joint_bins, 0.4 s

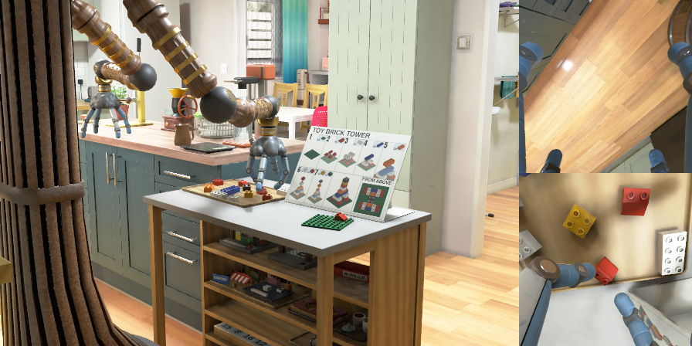R joints 46 35 -81 83 35 -90 85, 656 -202 62, 0 0 -100, 60 -80 0, 42, tips 0 -31 179, 146 0 157, 0 31 179, -146 0 158. L joints -3 47 86 97 -48 -98 1, 454 675 187, 0 0 -100, 0 -100 0, 195, tips 0 110 179, 110 0 179, 0 -110 179, -110 0 179. Torso joints 568. Base. Camera -770 -1884 529, 62 76 -19, 77 -64 0

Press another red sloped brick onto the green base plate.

124 124 129 116 124 138 126 55 128 128 128 128 128 128 128 128 128 128 128 128 128 128 128 128 128 128 128 255 128 128 128 128 128 128 128 128 128 128 128 128 128 128 128 128
